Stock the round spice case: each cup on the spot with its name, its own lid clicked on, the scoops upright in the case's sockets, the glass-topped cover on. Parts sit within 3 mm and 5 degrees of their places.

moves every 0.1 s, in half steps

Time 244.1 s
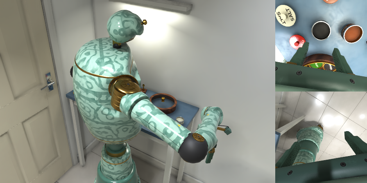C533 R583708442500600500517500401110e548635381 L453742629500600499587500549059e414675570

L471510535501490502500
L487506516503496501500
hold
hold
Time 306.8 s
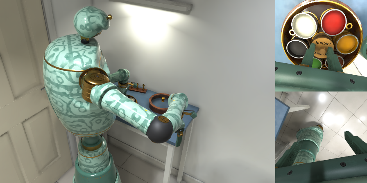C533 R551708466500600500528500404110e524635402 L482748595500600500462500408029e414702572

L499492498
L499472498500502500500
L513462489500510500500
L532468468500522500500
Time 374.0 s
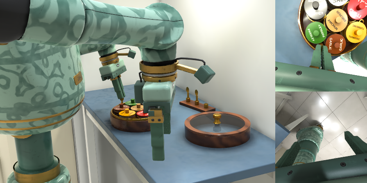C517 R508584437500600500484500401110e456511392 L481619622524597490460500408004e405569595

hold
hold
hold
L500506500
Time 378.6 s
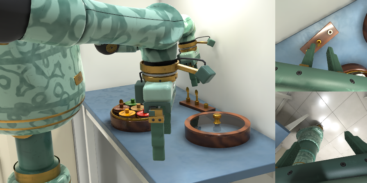C517 R508584437500600500484500401110e456511392 L551614637518598494466500406029e473564616

L500512504500502500500
L502526508
L503532507
L503530502
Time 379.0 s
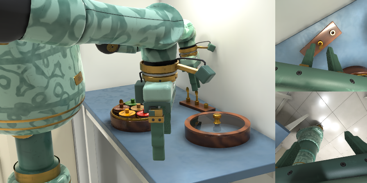C517 R508584437500600500484500401110e456511392 L551620638517598493465500406029e474564617

L500522500
L500514500
hold
L500502500
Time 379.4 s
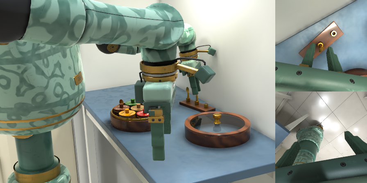C517 R508584437500600500484500401110e456511392 L551622638518598493465500406029e474564616

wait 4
L500498500
hold
hold
L497498501500502500471
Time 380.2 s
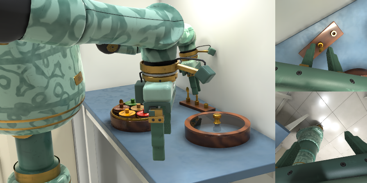C517 R508584437500600500484500401110e456511392 L551622638518598493465500406029e474564616

hold
hold
hold
hold
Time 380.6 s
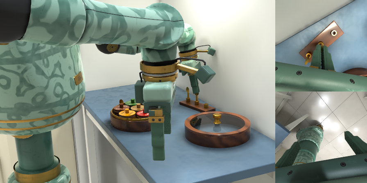C517 R508584437500600500484500401110e456511392 L551622638518598493464500407004e474564617

hold
L500476500
L498454496
L478442482500504500500
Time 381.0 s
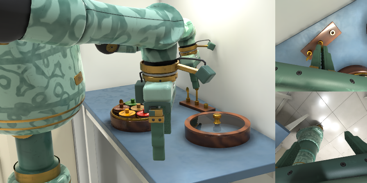C517 R508584437500600500484500401110e456511392 L551616637518598493464500407004e473564617

L458442465500510500500
L439454450500514500500e447530483
L427470438499518502500
L422480432498518503500
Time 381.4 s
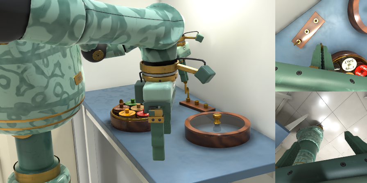C517 R508584437500600500484500401110e456511392 L537607626518598492454501411004e462570614

L420486431498518503500
L420490431499520502500
L420492431499520502500e429516483
L420494431499518502500e430512481
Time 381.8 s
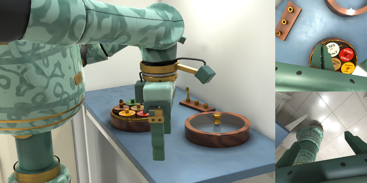C517 R508584437500600500484500401110e456511392 L521604611517598490443501418004e446574610

L421494430499518502500e430506481
L419496429499520502500e428502480
L420500431498520503500e429500479
L419506433498518503500e428498473
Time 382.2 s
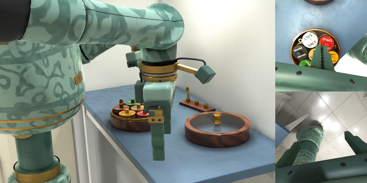C517 R508584437500600500484500401110e456511392 L504603597515598488432501427004e430575605

L426512437499516502500e429496467
L446524454499512502500e440496464
L469534474500508500500
L486526489
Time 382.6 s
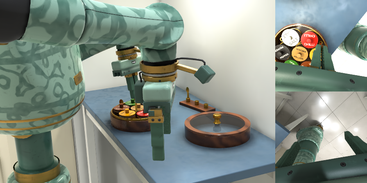C517 R508584437500600500484500401110e456511392 L494609588513598486426500432004e418574598

L497508498500502500500
hold
hold
L495516504
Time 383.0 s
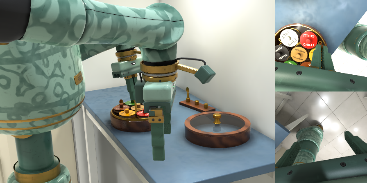C517 R508584437500600500484500401110e456511392 L494609588513598486426500433004e417574598

L493534508
L494538506
L498532503
L499526502
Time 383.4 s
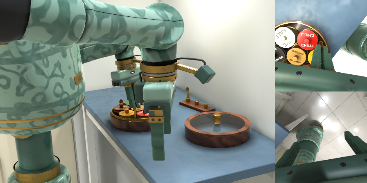C517 R508584437500600500484500401110e456511392 L493617589513598486426500433004e415573598

L500522500e496500491
L500514500
hold
hold
hold
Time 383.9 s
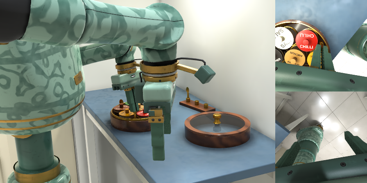C517 R508584437500600500484500401110e456511392 L493620589513598486426500433004e414573597

L500506500
L500514500
L500516500
L500512500
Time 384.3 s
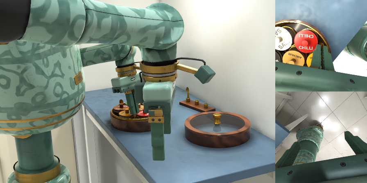C517 R508584437500600500484500401110e456511392 L493622589513598486426500433004e414573597

L500506500
hold
hold
L500504500500500500525
hold
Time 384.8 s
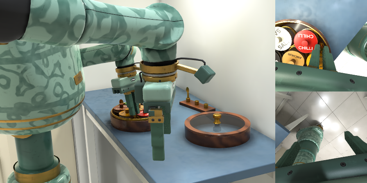C517 R508584437500600500484500401110e456511392 L493623589513598486426500433024e414573597

hold
hold
L500486500
L502466504
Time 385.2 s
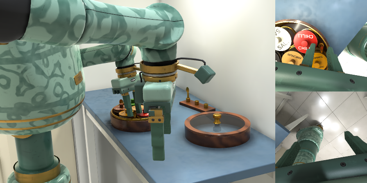C517 R508584437500600500484500401110e456511392 L493622589513598486426500433029e414573597

L521456524500496500500
L545464553501494503500
L564474573502492504500e575512538
L569482579502492504500e580508538
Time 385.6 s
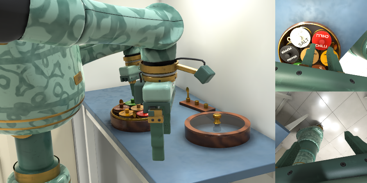C517 R508584437500600500484500401110e456511392 L501614599512598488429500430029e424574603

L570486581502492501500e578500542
L570488581502490501500e578494542
L571490584503490502500e579490540
L570494581503492502500e577486534
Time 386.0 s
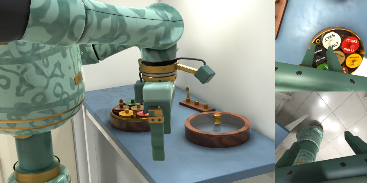C517 R508584437500600500484500401110e456511392 L516612616511599489433499426029e441574612

L572494582503492502500e578480533
L572496582503490502500e578474530
L570498581503490502500e577470527
L568500580504492500500e578466526
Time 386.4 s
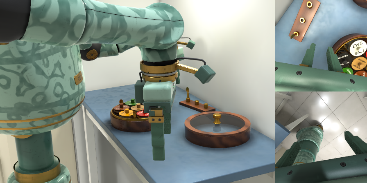C517 R508584437500600500484500401110e456511392 L532612634509599491438499421029e458568619

L562504572504494500500
L548510556504494500500
L528510535
L510506515
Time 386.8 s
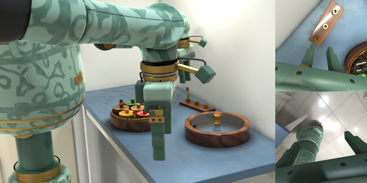C517 R508584437500600500484500401110e456511392 L542613647508599493442499419029e471561623

hold
hold
L500500500
L503508502
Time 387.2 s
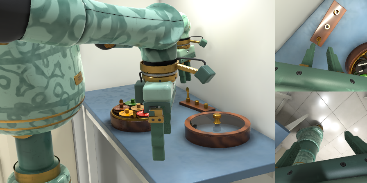C517 R508584437500600500484500401110e456511392 L542614647509599494442500419029e471561623

L507522504500498500500
L510532503
L505532503
L502526501
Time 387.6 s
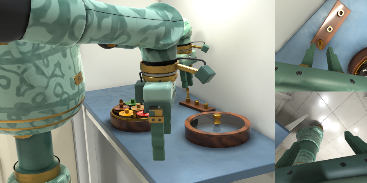C517 R508584437500600500484500401110e456511392 L544620648508599494442500418029e473560622

L500520500
L500512500
hold
hold
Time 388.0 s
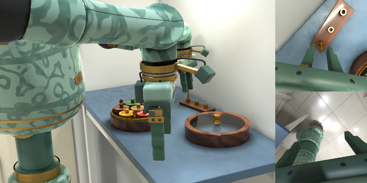C517 R508584437500600500484500401110e456511392 L544623648509599494442500418029e474560622

hold
L498498499500500500471
hold
L500500500
hold
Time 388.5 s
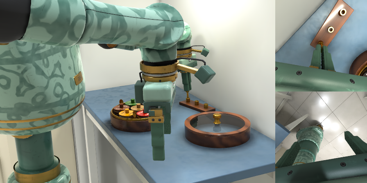C517 R508584437500600500484500401110e456511392 L544622648509599494442500418004e473560622

L500498500
L500480500
L498458496500502500500
L483444481500506500500
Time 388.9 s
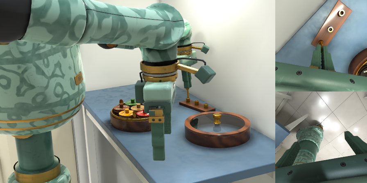C517 R508584437500600500484500401110e456511392 L544618648509599494442501419004e473560622

L464446462499508502500
L449460444499512502500
L440476432499516502500e441534479
L433486425499516502500e435534475
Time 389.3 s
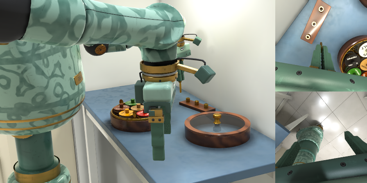C517 R508584437500600500484500401110e456511392 L535609636509599494435501424004e461567620

L432490422499516502500e436528478
L436496424499516502500e439520482
L438500428498516503500e443516482
L450506443498514503500
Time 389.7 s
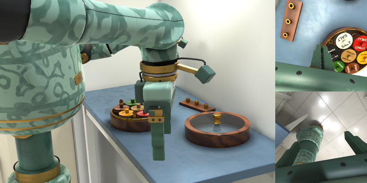C517 R508584437500600500484500401110e456511392 L521608620508599493427501432004e448572615

L465512461499510502500
L482510480
L492504493
hold
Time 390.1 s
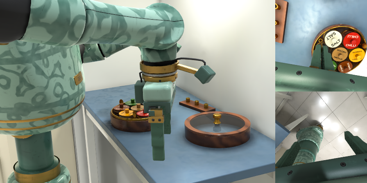C517 R508584437500600500484500401110e456511392 L516609615507599492424500435004e443573613

hold
L501516503
L501532505
L500536504
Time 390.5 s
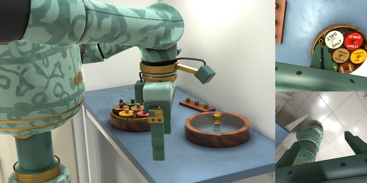C517 R508584437500600500484500401110e456511392 L516612615506599492424500435004e443573612

L499530502e495506485
L500526500e497506486
L500522500e496504491
L500512500
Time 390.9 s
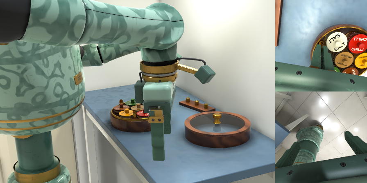C517 R508584437500600500484500401110e456511392 L517618616507599492424500435004e442574610

hold
L500502500
hold
L500500500
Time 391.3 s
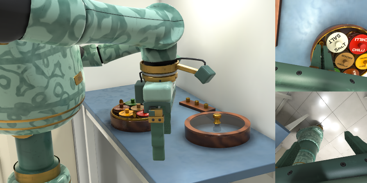C517 R508584437500600500484500401110e456511392 L516619616507599492424500435004e442574610

L500506500
L500514500
L500516500
L500512500
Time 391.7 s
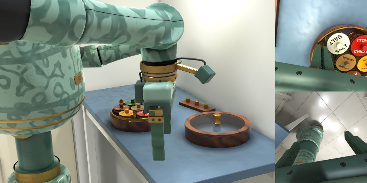C517 R508584437500600500484500401110e456511392 L516622616507599492424500435004e442574610

L500506500
hold
hold
L500500500498500499529
hold
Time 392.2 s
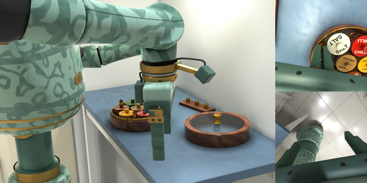C517 R508584437500600500484500401110e456511392 L516623616507599492424500435006e442574609

L500500500500500500500
hold
L500488500
L502466497
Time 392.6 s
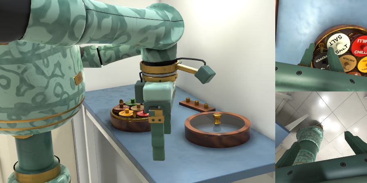C517 R508584437500600500484500401110e456511392 L516622616507599492424500435033e442574610

L518458481502500501500
L542464453503502502500e552506480
L562476432502502504500
L568484424502502504500
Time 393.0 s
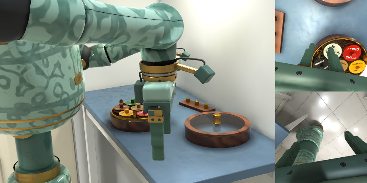C517 R508584437500600500484500401110e456511392 L525615607505600494423500436033e451575606

L569488423503502502500
L569490423503502502500
L569492423503502502500
L569496423503504502500
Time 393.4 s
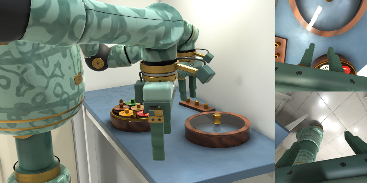C517 R508584437500600500484500401110e456511392 L540613591503600496422500437033e468574598

L569498423503504502500
L568498424503502502500
L559502433503502502500
L545510448
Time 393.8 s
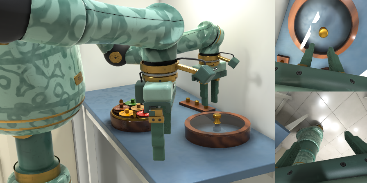C517 R508584437500600500484500401110e456511392 L555613575500600500421500439033e484567588

L528510468
L512506488
hold
L497500501500500500500
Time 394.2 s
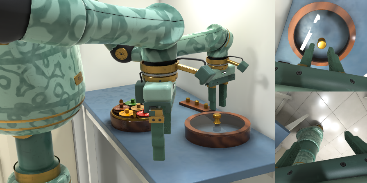C517 R508584437500600500484500401110e456511392 L558614571500600500421500439033e488565586

hold
hold
L497522501500500500508
L497542501
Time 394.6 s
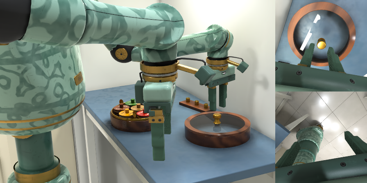C517 R508584437500600500484500401110e456511392 L558616570500600500421500439038e488565586

L497546501
L498538499
L498526499
L500516500
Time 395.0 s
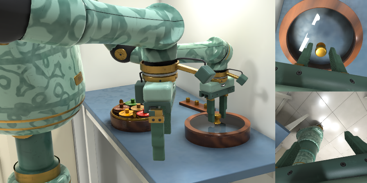C517 R508584437500600500484500401110e456511392 L558624570500600500421500439041e488565587

L500506500
hold
hold
L498500499500500500460
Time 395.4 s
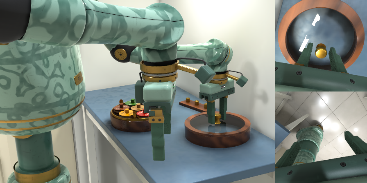C517 R508584437500600500484500401110e456511392 L558625571500600500421500439041e488565587

hold
hold
hold
L497486501
L496460502500504500500
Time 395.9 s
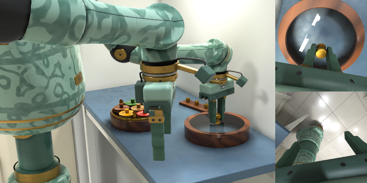C517 R508584437500600500484500401110e456511392 L558625570500600500421500439025e487565587

L481436512500510500500
L456422527500518500500
L432426543500528500500
L422438553500534500500
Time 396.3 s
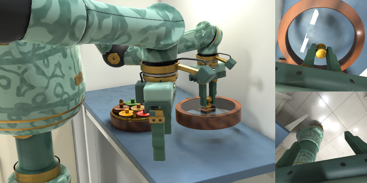C517 R508584437500600500484500401110e456511392 L551612574500600500415500447025e479570589

L414452558502536501500
L413464560502536501500e433518551
L413474560502538501500e432500602
L411482559502538501500e431480631
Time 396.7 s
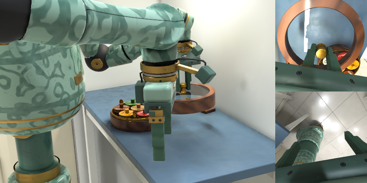C517 R508584437500600500484500401110e456511392 L531602587501600500403501476025e464574601

L410488558501538503500e425466630
L408492557501538503500e419456617
L410496558501538503500e413450602
L411498556502538501500e408448585
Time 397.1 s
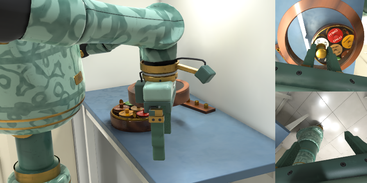C517 R508584437500600500484500401110e456511392 L511601599500600500400500504025e446566625

L418502551500536500500e406460551
L434506544500528500500e419480515
L457506530502518501500
L481502512
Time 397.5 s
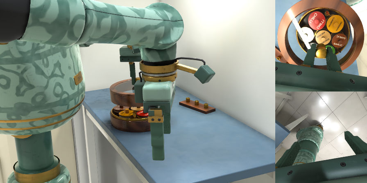C517 R508583438500600500484500401110e456511392 L497602608500600499403501525025e429561630

hold
L500498500
hold
L497508501
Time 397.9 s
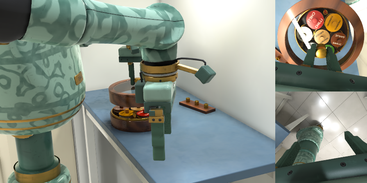C517 R508584437500600500484500401110e456511392 L496603609500600500403500525025e429561630

L496528502
L496540502
L497538501e486520468
L497532501
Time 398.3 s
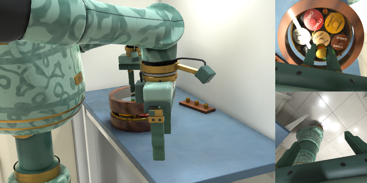C517 R508584437500600500484500401110e456511392 L496610609500600500403500525025e426564625

L498524499
L498518499
L500512500
L500508500
